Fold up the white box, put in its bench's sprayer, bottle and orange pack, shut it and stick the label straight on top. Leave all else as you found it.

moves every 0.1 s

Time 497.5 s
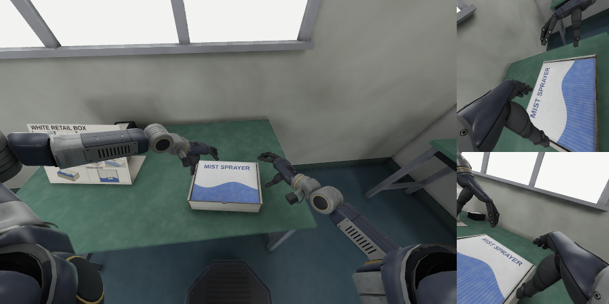C548 R539629343448576539483446583096t515488623i521604625m504607625r487607622l472604602e612605235 L476625346505600499423503436096t515512623i521394624m504393625r487393622l472396602e392547292 E500548

R525503532499512513500e499503512 L484497486503509496500
R525504534499512513500e504496518 L484496487503509497500
R526505534499512513500e511487526 L485497486503510497500
R526504534500512513500e515478532 L485497486503510497500
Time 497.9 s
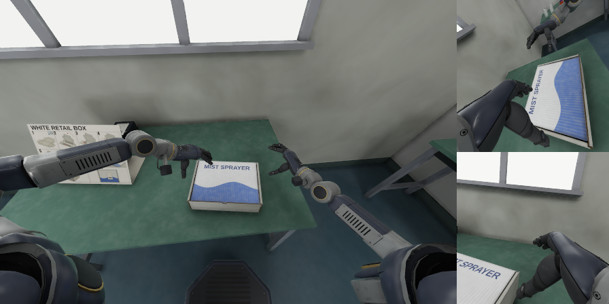C548 R550630359441565547509447584096t515488623i521604625m504607625r487607622l472604602e615603244 L469624340510599502415510449096t515512623i521394624m504393625r487393622l472396602e383556280 E500548

R525504534500512513500e510481532 L485497486503509497500
R526504535500512514500e502491528 L485496486503509497500
R526504534500512514500e496500524 L484497486503509497500
R525504534499511513500e493505522 L484496487503509496500
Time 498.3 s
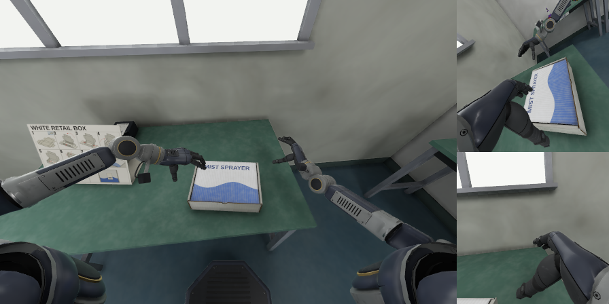C548 R561632375438553558535453581096t515488623i521604625m504607625r487607622l472604602e617597257 L462622334516599506409517461096t515512623i521394624m504393625r487393622l472396602e378565269 E500548

R525504534499512513500e490507522 L485496487503510496500
R521504528500510512500e490507519 L487497489502508497500
R511502514500505506500e494505510 L493499493501504499500
R503501503500502501500e497504502
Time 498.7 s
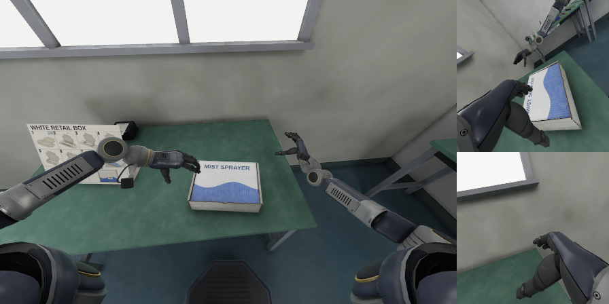C548 R569632385438545564550459576096t515488623i521604625m504607625r487607622l472604602e614598264 L458621330520598507407521471096t515512623i521394624m504393625r487393622l472396602e377571261 E500548

hold
hold
hold
R499499499
R499498498 L500500500
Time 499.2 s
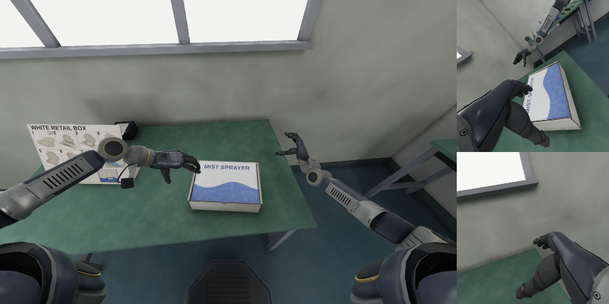C548 R568633386438545565550459576096t515488623i521604625m504607625r487607622l472604602e614599264 L458621331520598507407521470096t515512623i521394624m504393625r487393622l472396602e377571261 E500548

hold
hold
hold
B501502501
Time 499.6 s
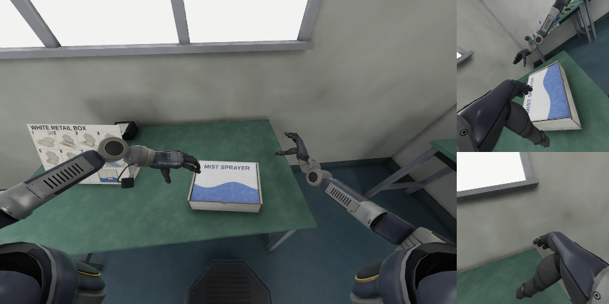C548 R568632385438545565550459576096t515488623i521604625m504607625r487607622l472604602e614599263 L458622331520598507407521470096t515512623i521394624m504393625r487393622l472396602e377571261 E500548

L500500499 B504507507
B510514516
B516522525
B521531533
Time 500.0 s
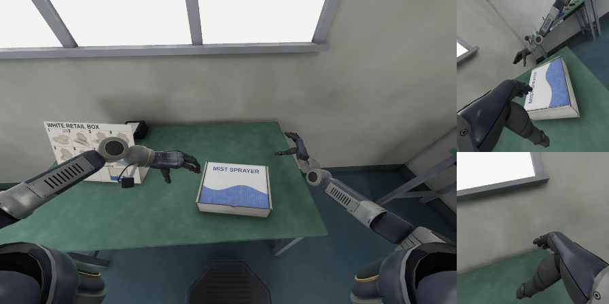C548 R568633386438545565550459576096t515488623i521604625m504607625r487607622l472604602e615599262 L458622331519598507407520470096t515512623i521394624m504393625r487393622l472396602e378571262 E500548

B525538541
B529544547
B532549552
B534553556
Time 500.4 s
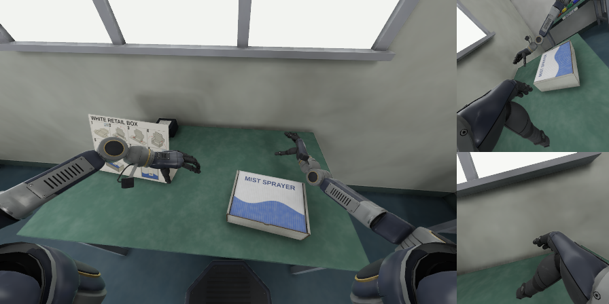C548 R568633385438545565550459576096t515488623i521604625m504607625r487607622l472604602e617599259 L458622331520598507407521470096t515512623i521394624m504393625r487393622l472396602e380571262 E500548

B535555559
B535555560
B535555560
B534554558
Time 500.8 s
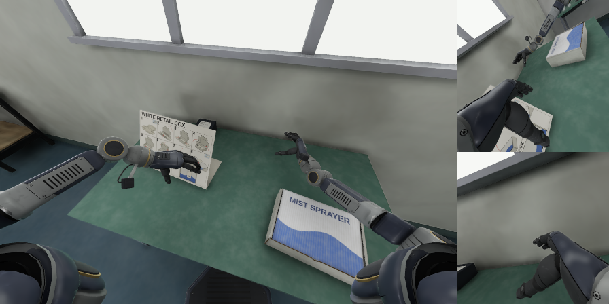C548 R568633385438545565550459576096t515488623i521604625m504607625r487607622l472604602e618599258 L458622330520598507407521470096t515512623i521394624m504393625r487393622l472396602e381571261 E500548

B532551554
B530546549
B527540543
B522533537
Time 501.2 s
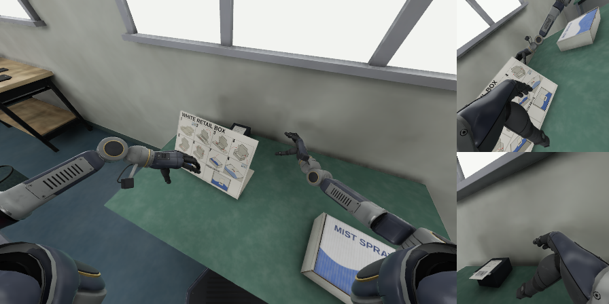C548 R569632385439545565550459576096t515488623i521604625m504607625r487607622l472604602e617599260 L459622330520598506407521470096t515512623i521394624m504393625r487393622l472396602e380571261 E500548

B517526529
B512518520
B507510511
hold
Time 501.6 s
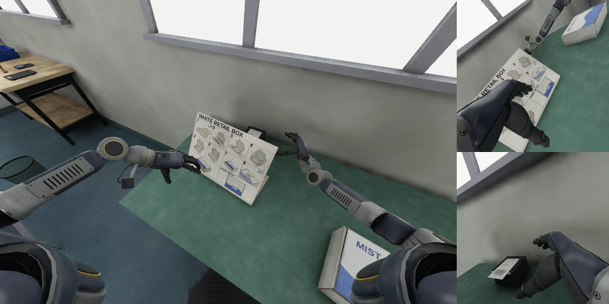C548 R569632385439545565550459576096t515488623i521604625m504607625r487607622l472604602e615599262 L459622330520598507407521470096t515512623i521394624m504393625r487393622l472396602e378571260 E500548

hold
hold
hold
hold
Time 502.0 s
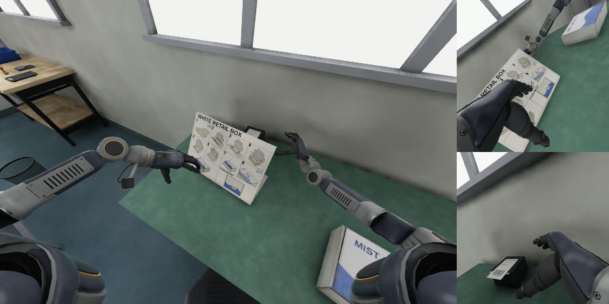C548 R568633385438545565550459576096t515488623i521604625m504607625r487607622l472604602e613599264 L458622331520598507407521470096t515512623i521394624m504393625r487393622l472396602e376571261 E500548

hold
hold
hold
hold
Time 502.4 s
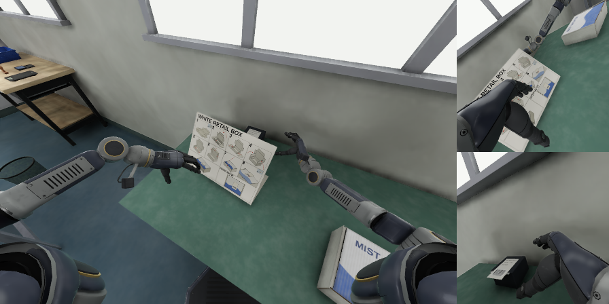C548 R568632385439545565550459576096t515488623i521604625m504607625r487607622l472604602e614599264 L458622331520598507407521470096t515512623i521394624m504393625r487393622l472396602e377571261 E500548

hold
hold
Rm500496500
Ri498502499m499478497r500484501l500496502
Ri496502499m500452481r501456492l502473506
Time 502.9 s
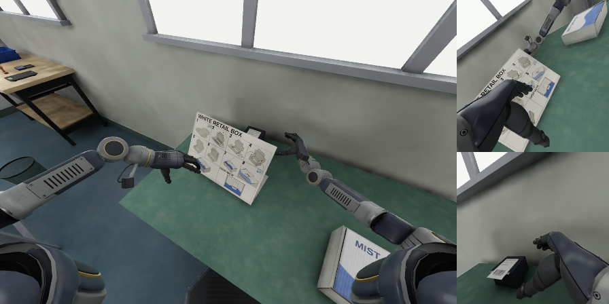C548 R568633385439545565550459576095t515488623i520604625m504591624r487596623l472600604e614599264 L458622331520598507407521470096t515512623i521394624m504393625r487393622l472396602e377571261 E500548

Ri495502499m502446458r502438465l506443491
Rm502464455r502453448l507442462
Rm502486471r502480459l504466455
Rr501497482l501493471
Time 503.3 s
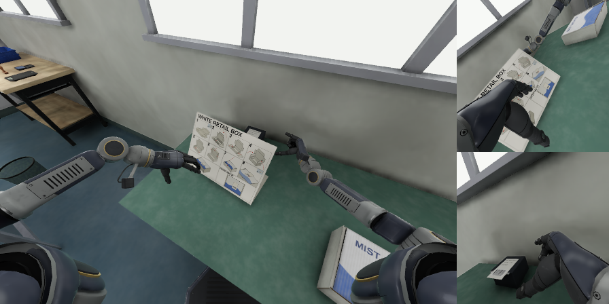C548 R568632385439545565550459576072t515488623i515606624m506544577r490540572l479537567e614599264 L458622331520598507407521470096t515512623i521394624m504393625r487393622l472396602e377571261 E500548

Rm500499496l500502488
Rm500500498r500500498
Rr500501496l500500497
Rr500501496
